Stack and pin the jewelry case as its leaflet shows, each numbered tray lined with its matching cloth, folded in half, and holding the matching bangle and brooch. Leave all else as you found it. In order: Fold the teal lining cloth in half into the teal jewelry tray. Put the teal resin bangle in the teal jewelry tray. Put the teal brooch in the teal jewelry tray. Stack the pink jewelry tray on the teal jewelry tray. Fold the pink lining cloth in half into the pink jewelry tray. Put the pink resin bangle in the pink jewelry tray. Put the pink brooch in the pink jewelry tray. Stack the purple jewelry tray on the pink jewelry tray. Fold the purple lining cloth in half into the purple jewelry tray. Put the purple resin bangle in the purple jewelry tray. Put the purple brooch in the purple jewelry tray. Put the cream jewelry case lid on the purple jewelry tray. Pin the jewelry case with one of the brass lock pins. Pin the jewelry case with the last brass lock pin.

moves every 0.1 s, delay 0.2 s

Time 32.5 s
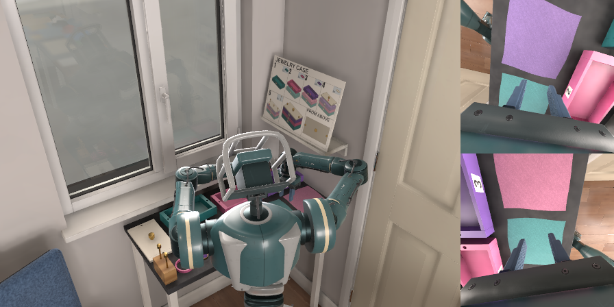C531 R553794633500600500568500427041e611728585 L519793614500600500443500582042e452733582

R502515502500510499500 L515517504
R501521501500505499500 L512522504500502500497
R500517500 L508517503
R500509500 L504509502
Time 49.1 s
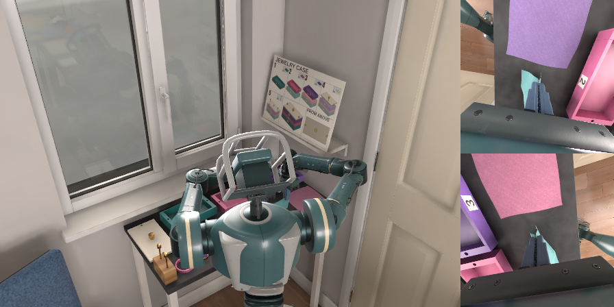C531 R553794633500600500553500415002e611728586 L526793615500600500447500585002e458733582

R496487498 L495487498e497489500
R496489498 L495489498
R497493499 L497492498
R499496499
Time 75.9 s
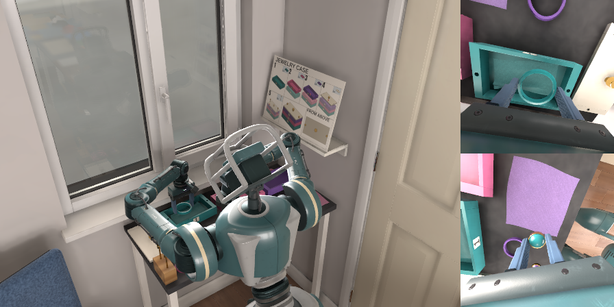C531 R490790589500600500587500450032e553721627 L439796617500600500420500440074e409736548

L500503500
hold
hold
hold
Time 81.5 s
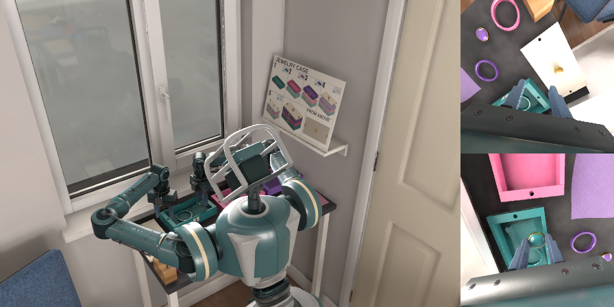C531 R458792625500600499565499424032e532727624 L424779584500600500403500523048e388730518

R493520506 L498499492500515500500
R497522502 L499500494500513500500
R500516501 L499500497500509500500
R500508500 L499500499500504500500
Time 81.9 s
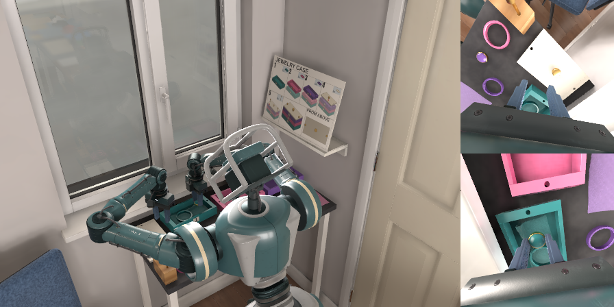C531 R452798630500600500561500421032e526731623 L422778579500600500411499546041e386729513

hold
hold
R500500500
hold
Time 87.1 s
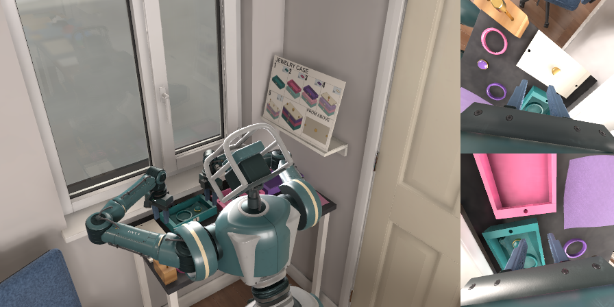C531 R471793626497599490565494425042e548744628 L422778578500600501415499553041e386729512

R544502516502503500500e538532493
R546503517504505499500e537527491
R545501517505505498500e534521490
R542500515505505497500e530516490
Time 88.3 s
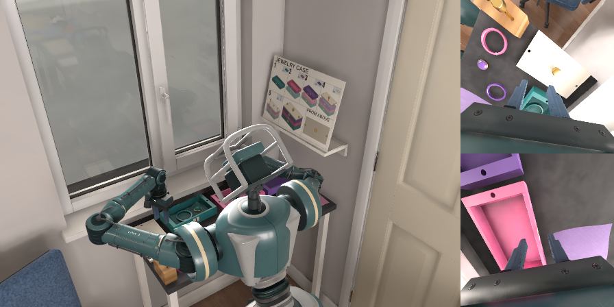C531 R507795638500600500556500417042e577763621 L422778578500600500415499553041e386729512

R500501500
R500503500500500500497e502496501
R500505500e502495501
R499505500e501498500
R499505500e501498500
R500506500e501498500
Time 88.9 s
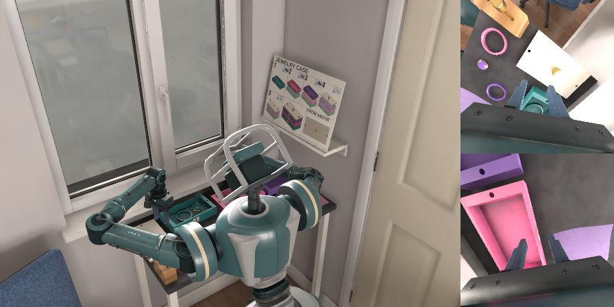C531 R507796638500600500556500417042e578762621 L422778578500600500415499553041e386729512

R500505500e501498500
R500506500500500500497e501499500
R499506500e501497501
R499506500e501496501
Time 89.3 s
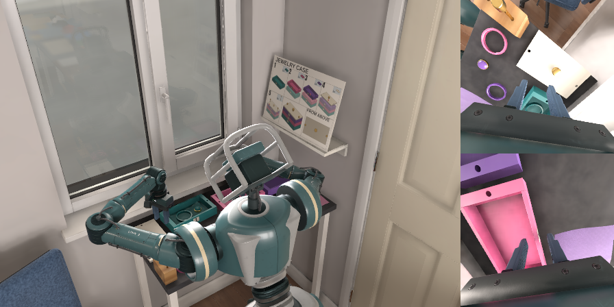C531 R507798638500600500556500417036e579762621 L422778578500600500415499553041e386729512

R499505500500500500497e501497501
R500505500
R500505500
R500506500
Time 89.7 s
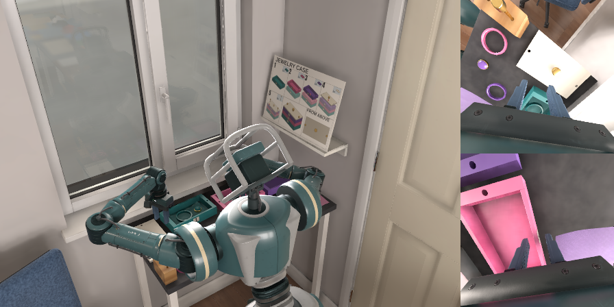C531 R507801638500600500556500417033e579761622 L422778578500600500415499553041e386729512

R499506500
R499506500499500500497
R499506499
R500506499500500500500
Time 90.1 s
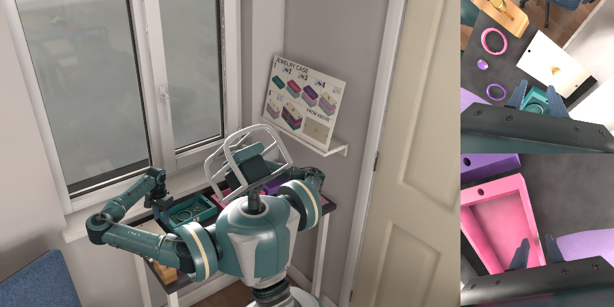C531 R507803638500600500556500417030e579762621 L422778578500600500415499553041e386729512

R500505500
R500505500
R499505500
R499504500
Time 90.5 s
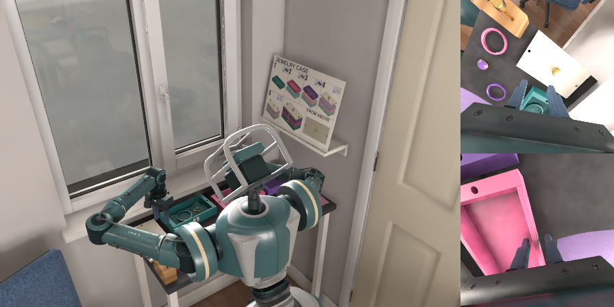C531 R507806638500600500555500417030e579763621 L422778578500600500415499553041e386729512

hold
hold
hold
R500500500500500500470
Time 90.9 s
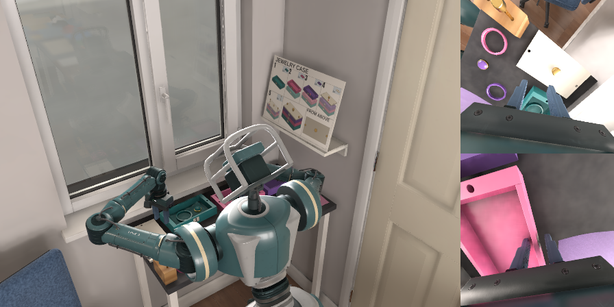C531 R506807638500600500555500417030e579763621 L422778578500600500415499553041e386729512

hold
hold
hold
hold
hold
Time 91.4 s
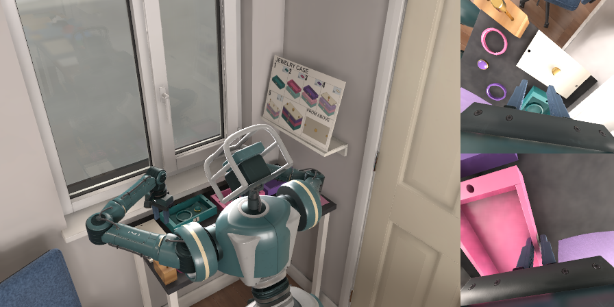C531 R506807638500600500555500417008e579763621 L422778578500600500415499553041e386729512

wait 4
L501500501
L504501504500501500497
L510504511500504500500
L516507517500506500497
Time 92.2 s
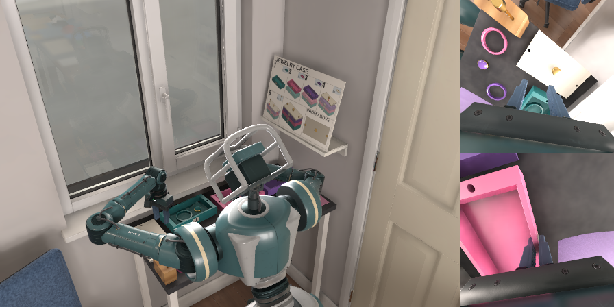C531 R506807638500600500556500417008e579763621 L422778579500600500415499553040e386729513

L520508521500507500500
L521508523500508500500
L522509524500508500500
L522509524500508500497e515500527
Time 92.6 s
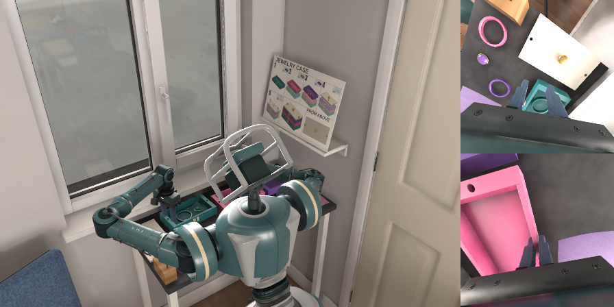C531 R506807638500600500556500417008e579763621 L430781587500600500422500562037e390731524

L522509523500508500500
L522508523500508500500
L522509523500508500500
L522509524501508500496
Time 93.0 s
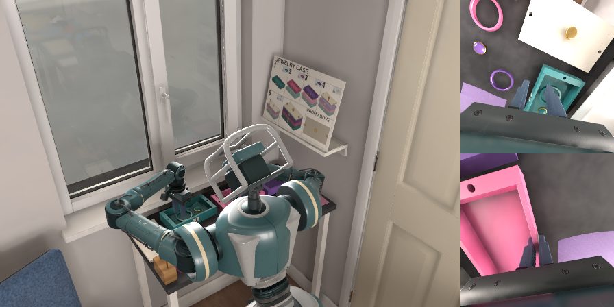C531 R506807638500600500556500417008e579763621 L440785598500600499430500571034e398732536

L521510523501507500500
L520512521500506500496
L517516518500504500500
L513518515
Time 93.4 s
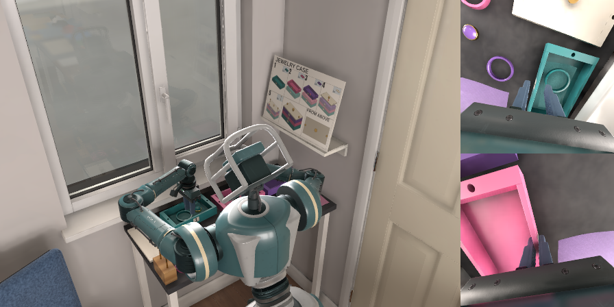C531 R506807638500600500556500417008e579763621 L449790608500600500438500578026e406735546

L508513509
L504506504
L501502501
hold
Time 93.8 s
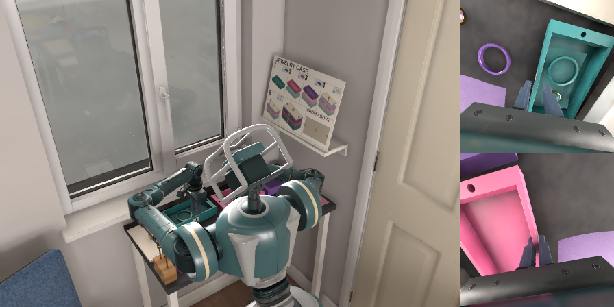C531 R506807638500600500556500417008e579763621 L454795612500600500439500579026e411738550

L500500500
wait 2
L500501500
L500502500
L500504500
L500505500
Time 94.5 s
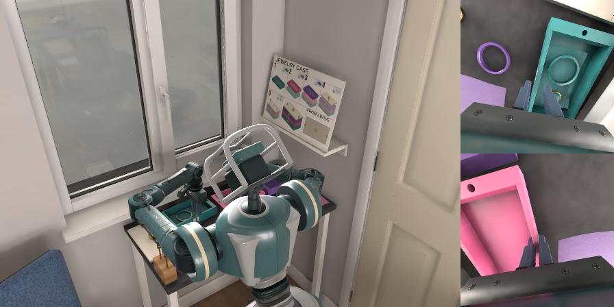C531 R506807638500600500556500417008e579763621 L454796612500600500439500579026e411738550

L500505500500501499500
L500506500e499500499
L499506500500500500500
L500505500
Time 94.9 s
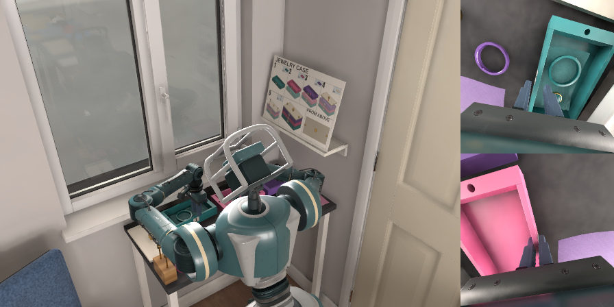C531 R506807638500600500556500417008e579763621 L454798612501600500439500580026e411739550

L500506500
L500506500
L500506500
L500506500
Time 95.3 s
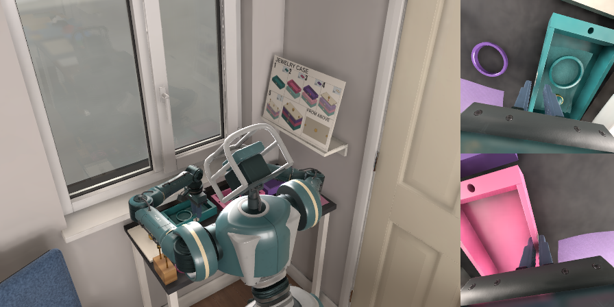C531 R506807638500600500556500417008e579763621 L454800612500600500439500579026e411740550

L500506500
L500505500
L500503500
L500502500
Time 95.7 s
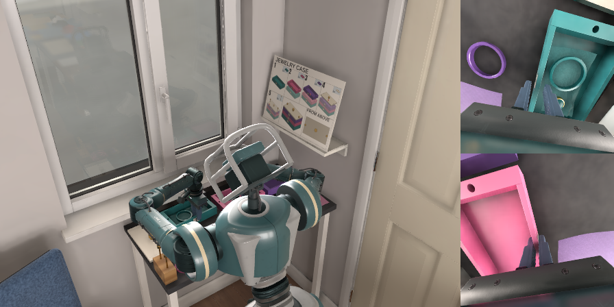C531 R506807638500600500556500417008e579763621 L454803612500600500439500579026e411741550

hold
hold
hold
L500500500500500500474
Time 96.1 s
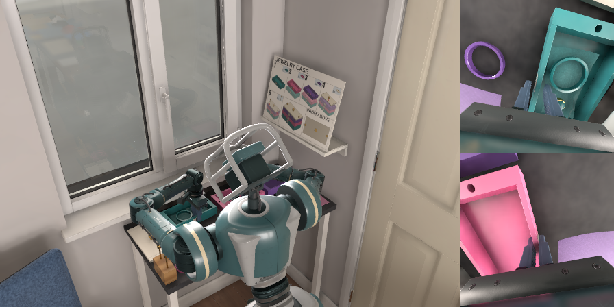C531 R506807638500600500556500417008e579763621 L454804612500600500439500579026e411741550

hold
hold
hold
hold
hold
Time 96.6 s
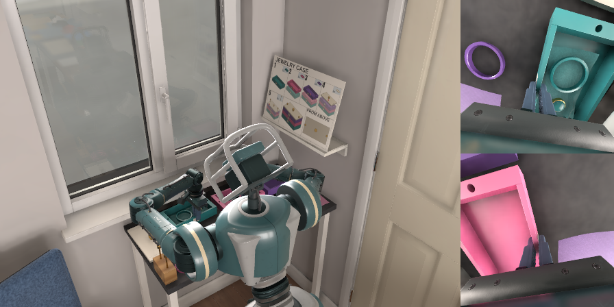C531 R506807638500600500556500417008e579763621 L454804612500600500439500579008e411741550

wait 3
L500500499
L501500498
L502500497
L503499495
L504499495
L504499495
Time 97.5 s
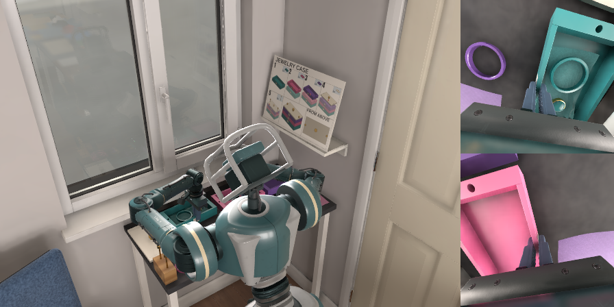C531 R506807638500600500556500417008e579763621 L454804611500600500439500579008e411741549

L504499495
L504499495
L504499495
L504499495
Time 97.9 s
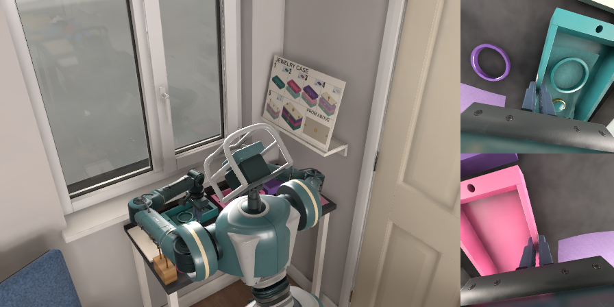C531 R506807638500600500556500417008e579763621 L455804609500600500439500579008e410741549

L504499495
L504499495
L503499495
L503499495
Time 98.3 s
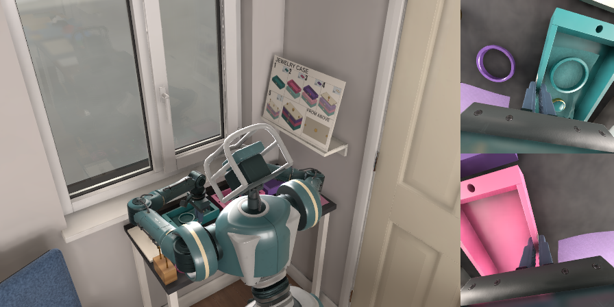C531 R506807638500600500556500417008e579763621 L457803607500600500439500579008e410742548

L503499496
L503499497
L502499498
hold
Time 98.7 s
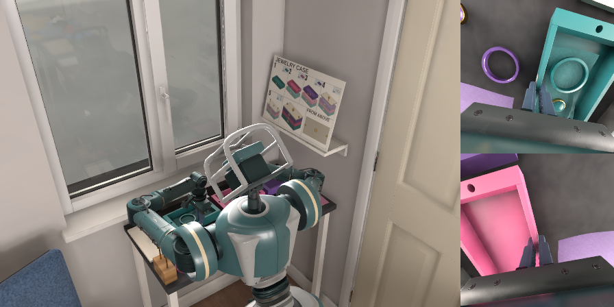C531 R506807638500600500556500417008e579763621 L458803605500600500439500579008e409742548

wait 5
L500498499
hold
L500499500501500500500
hold
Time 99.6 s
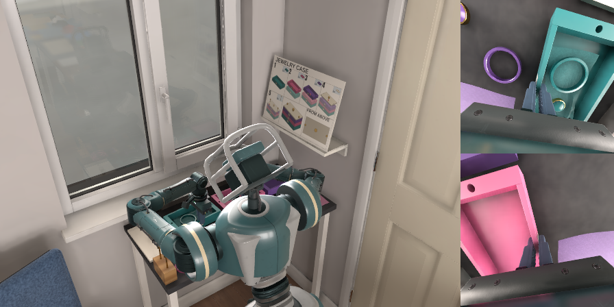C531 R506807638500600500556500417008e579763621 L459803604500600500439500579008e409742548

L500499501501500500518
hold
L500499500
hold
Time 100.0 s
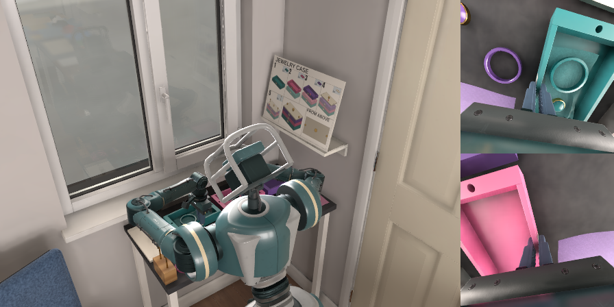C531 R506807638500600500556500417008e579763621 L459803605500600500439500579015e409741548

hold
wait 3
L500501500
hold
L500501500
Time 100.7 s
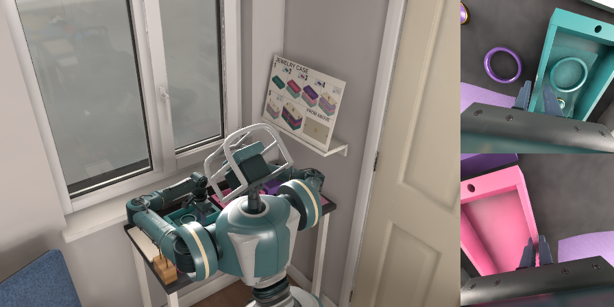C531 R506807638500600500556500417008e579763621 L459803605500600501439500579026e409742548

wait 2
L500498500
L500494500
L500484500499500500500
L498476500499500500509e499485500
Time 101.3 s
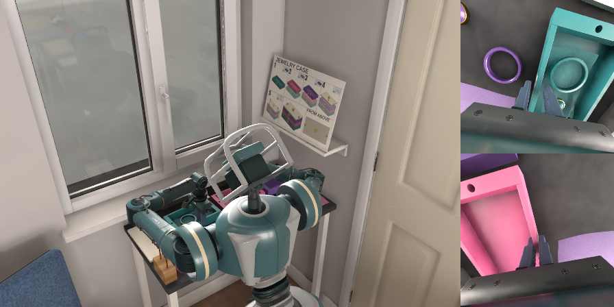C531 R506807638500600500556500417008e579763621 L459803605500600501439500579026e409742548

L492473499501500499500e495483496
L486474496501500498517
L480477493502500497500
L476480492503500496516
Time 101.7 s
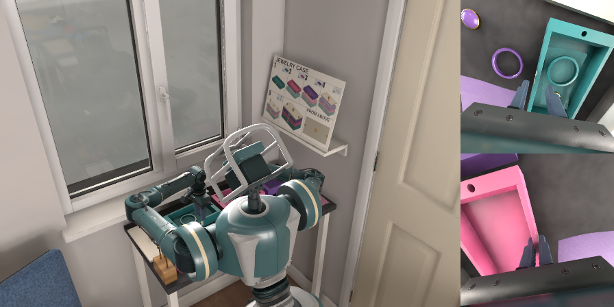C531 R506807638500600500556500417008e579762621 L456793604501600501439500579039e406735545

L474481492503500496500
L474481492503500496517
L474481492503500496500
L474481491503500496517
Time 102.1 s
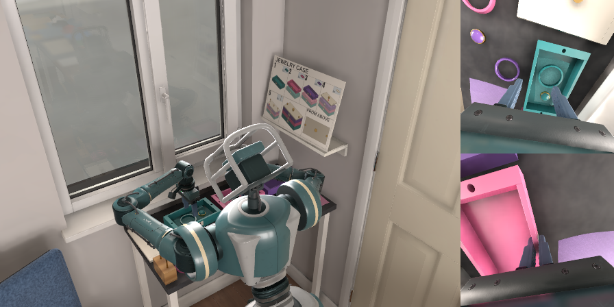C531 R506807638500600500556500417008e579762621 L446784601507600505439500579063e397733535

L474481492503500496500
L474480492503500496517
L474480492503500496500
L475481492502500496517
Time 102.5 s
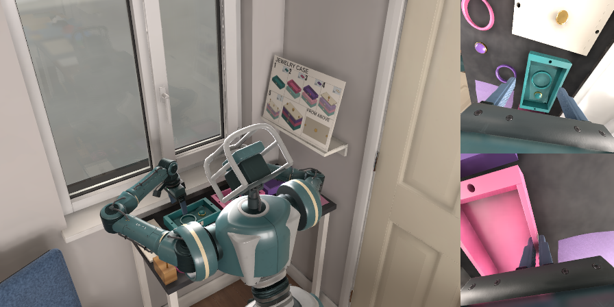C531 R506807638500600500556500417008e579762621 L435775597513599510439500579089e391732525

L476482493502500496500e492495480
L478484493502500496500e493496481
L485489495502500498500e496496488
L493495498e498498494
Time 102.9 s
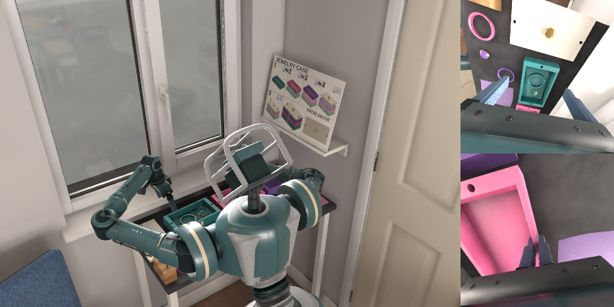C531 R506807638500600500556500417008e579763621 L424767594519597514439500579110e387730516

hold
hold
L500500500
L500500500
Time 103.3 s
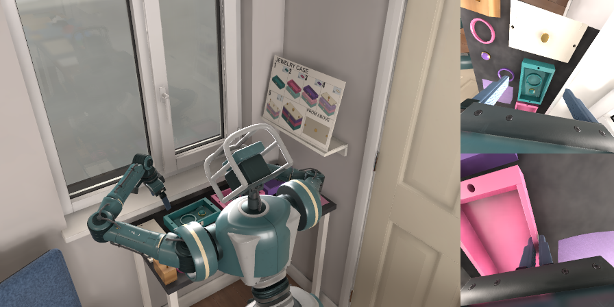C531 R506807638500600500556500417008e579763621 L421765593520597515439500579110e387730515

hold
R500499500
R500496500
R500488500
R498481500
R497477499
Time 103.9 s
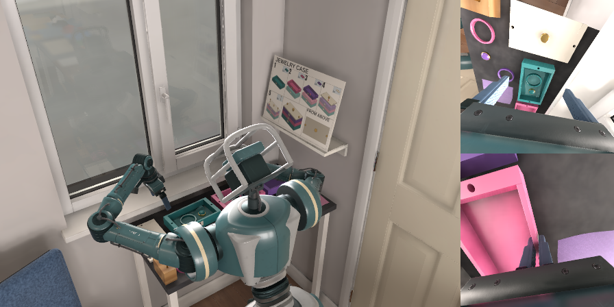C531 R506805637501600499555499417008e579762621 L421765593520597515439500579110e387730515

R497475498e496488505
R495476497e495482507
R493480495e494481507
R488487492500499500500e491486506
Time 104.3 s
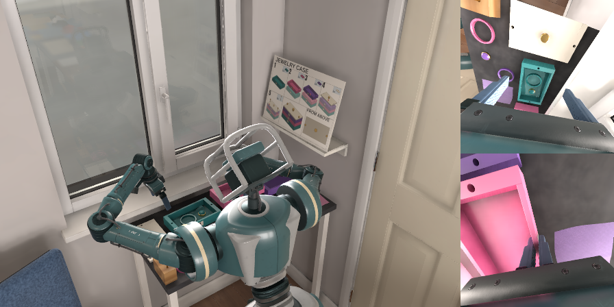C531 R505795637501600500555499417008e577757623 L421765593520597515439500579110e387730515

R484493489e487493505
R481497487
R480499486501499501500
R479499486e482496504
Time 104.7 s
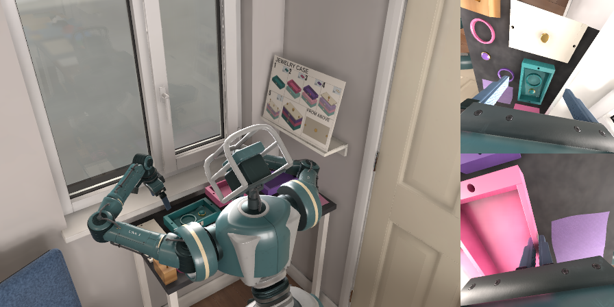C531 R498792632501600499556499417008e571753626 L421765593520597515439500579110e387730515

R479499487500499501500e482492504
R480499487e482495503
R480500486500499501500e482498502
R480499487e479501501
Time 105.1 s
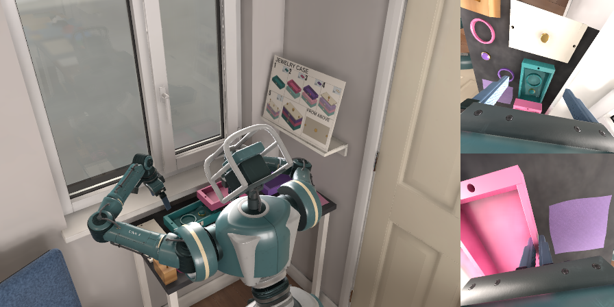C531 R490792626500600499557499418008e563752627 L421765593520597515439500579110e387730515

R480499487501499500500e477502500
R480499487501498500500e478500500
R480499486
R480499486500499501500
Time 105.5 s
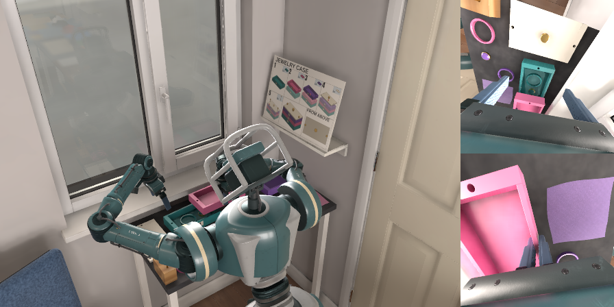C531 R481792620501600500559500419008e554752627 L421765593520597515439500579110e387730515

R480499486
R479499487500499501500
R479500487
R480501487
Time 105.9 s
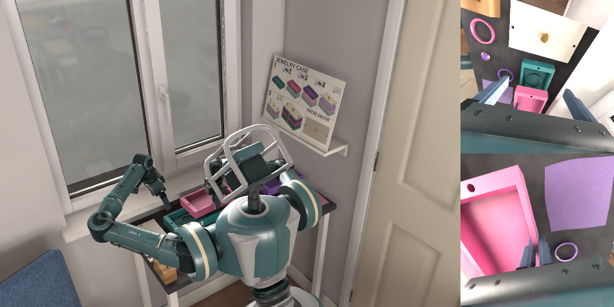C531 R472792614500600500560499420008e545752627 L421765593520597515439500579110e387730515

R480501487
R480502487
R480502488
R481502488
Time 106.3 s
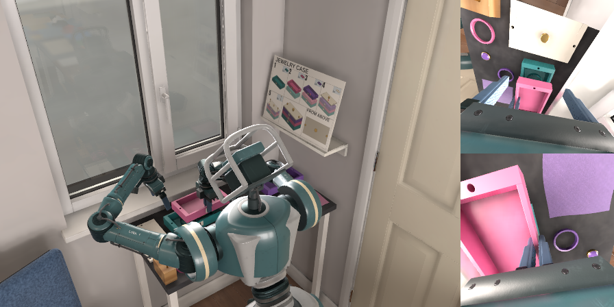C531 R463793609500600500560500420008e536753624 L421765593520597515439500579110e387730515

R483502489
R489501493
R494500497
hold
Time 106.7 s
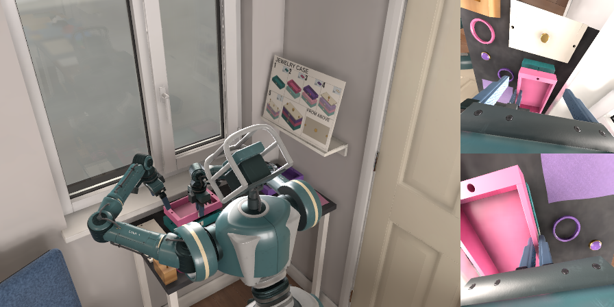C531 R456794604500600500560500420008e528753622 L421765593520597515439500579110e387730515

hold
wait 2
R500500499
R500502499
R500503498500499500500
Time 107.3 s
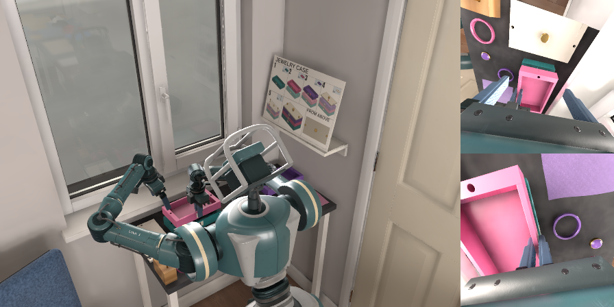C531 R456794604500600500560500420008e528753622 L421765593520597515439500579110e387730515

R499503498
R499503498
hold
R500500499
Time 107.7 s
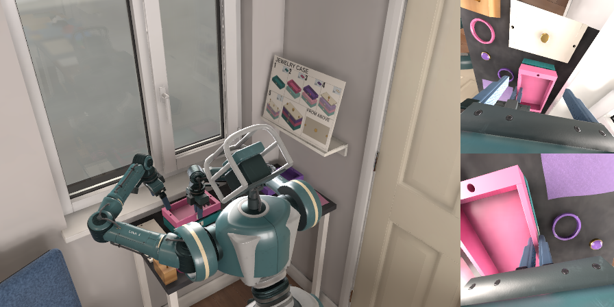C531 R455796603500600499561499421008e528754622 L421765593520597515439500579110e387730515

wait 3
R501500500
R501500500501500500500
R501501501
hold
